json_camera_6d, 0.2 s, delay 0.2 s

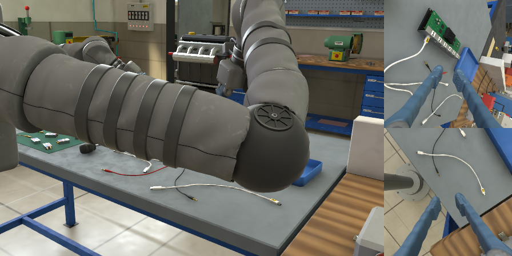R 80 14 799, -16 85 50, 88 -11 46, 30. L -101 -62 1181, 73 65 22, 68 -65 -35, 22. Camera 1282, 2 -96 -28
{"right": {"position": [0.080, 0.014, 0.799], "rotation": [-0.445, -0.515, 0.733, 0.882, -0.111, 0.458], "gripper": 0.030}, "left": {"position": [-0.101, -0.062, 1.181], "rotation": [0.082, -0.403, 0.912, 0.677, -0.649, -0.348], "gripper": 0.022}}

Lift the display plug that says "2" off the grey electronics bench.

{"right": {"position": [0.155, 0.074, 0.852], "rotation": [-0.573, 0.012, 0.819, 0.800, -0.208, 0.563], "gripper": 0.030}, "left": {"position": [-0.117, -0.089, 1.136], "rotation": [0.092, 0.038, 0.995, 0.481, -0.877, -0.011], "gripper": 0.022}}
